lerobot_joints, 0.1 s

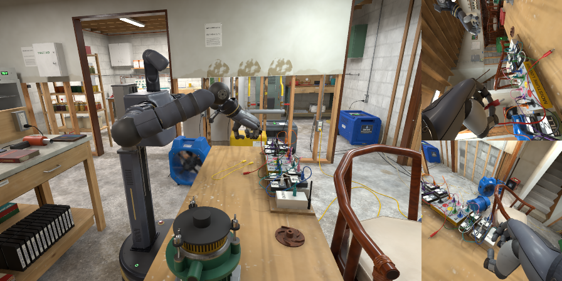R joints 97 74 -77 101 97 -69 24, 540 -330 272, -4 27 -96, 99 17 0, 7, tips 17 31 106, 18 63 108, 7 43 74, -10 40 66, -22 39 60. L joints 87 54 -87 135 22 -55 17, 533 104 241, 83 13 -54, -30 93 -22, 0, tips 18 -36 106, 19 -56 108, 7 -45 62, -10 -43 56, -22 -42 51. Torso joints 638. Base. Camera 549 -1171 532, -16 94 -30, 99 16 -3
{"right_j1.pos": 96.5, "right_j2.pos": 73.6, "right_j3.pos": -77.0, "right_j4.pos": 100.8, "right_j5.pos": 96.5, "right_j6.pos": -68.5, "right_j7.pos": 23.8, "right_grip.pos": 8, "right_thumb_x.pos": 17.2, "right_thumb_y.pos": 30.7, "right_thumb_z.pos": 106.1, "right_index_x.pos": 17.7, "right_index_y.pos": 63.0, "right_index_z.pos": 107.7, "right_middle_x.pos": 6.5, "right_middle_y.pos": 43.4, "right_middle_z.pos": 73.8, "right_ring_x.pos": -9.9, "right_ring_y.pos": 40.1, "right_ring_z.pos": 66.1, "right_little_x.pos": -21.6, "right_little_y.pos": 38.6, "right_little_z.pos": 59.7, "left_j1.pos": 86.7, "left_j2.pos": 54.4, "left_j3.pos": -86.8, "left_j4.pos": 135.1, "left_j5.pos": 21.8, "left_j6.pos": -55.0, "left_j7.pos": 16.9, "left_grip.pos": 0, "left_thumb_x.pos": 17.7, "left_thumb_y.pos": -35.5, "left_thumb_z.pos": 105.9, "left_index_x.pos": 18.8, "left_index_y.pos": -55.9, "left_index_z.pos": 108.0, "left_middle_x.pos": 6.5, "left_middle_y.pos": -45.0, "left_middle_z.pos": 62.4, "left_ring_x.pos": -9.9, "left_ring_y.pos": -43.3, "left_ring_z.pos": 55.8, "left_little_x.pos": -21.8, "left_little_y.pos": -41.7, "left_little_z.pos": 51.0, "t1.pos": 637.8, "forward.pos": 0.0, "left.pos": 0.0, "turn_left.pos": 0.0}

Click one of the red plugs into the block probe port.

{"right_j1.pos": 96.9, "right_j2.pos": 73.5, "right_j3.pos": -77.2, "right_j4.pos": 100.5, "right_j5.pos": 96.7, "right_j6.pos": -68.8, "right_j7.pos": 23.7, "right_grip.pos": 8, "right_thumb_x.pos": 17.7, "right_thumb_y.pos": 31.3, "right_thumb_z.pos": 106.2, "right_index_x.pos": 17.6, "right_index_y.pos": 62.7, "right_index_z.pos": 107.7, "right_middle_x.pos": 6.5, "right_middle_y.pos": 43.5, "right_middle_z.pos": 74.0, "right_ring_x.pos": -10.0, "right_ring_y.pos": 40.0, "right_ring_z.pos": 65.5, "right_little_x.pos": -21.4, "right_little_y.pos": 38.5, "right_little_z.pos": 59.7, "left_j1.pos": 86.8, "left_j2.pos": 50.2, "left_j3.pos": -91.7, "left_j4.pos": 124.7, "left_j5.pos": 13.9, "left_j6.pos": -54.6, "left_j7.pos": 14.8, "left_grip.pos": 0, "left_thumb_x.pos": 19.8, "left_thumb_y.pos": -49.5, "left_thumb_z.pos": 98.1, "left_index_x.pos": 21.1, "left_index_y.pos": -42.4, "left_index_z.pos": 99.5, "left_middle_x.pos": 6.5, "left_middle_y.pos": -44.8, "left_middle_z.pos": 63.0, "left_ring_x.pos": -10.3, "left_ring_y.pos": -42.8, "left_ring_z.pos": 55.8, "left_little_x.pos": -21.3, "left_little_y.pos": -41.2, "left_little_z.pos": 51.2, "t1.pos": 635.5, "forward.pos": 0.0, "left.pos": 0.0, "turn_left.pos": 0.0}
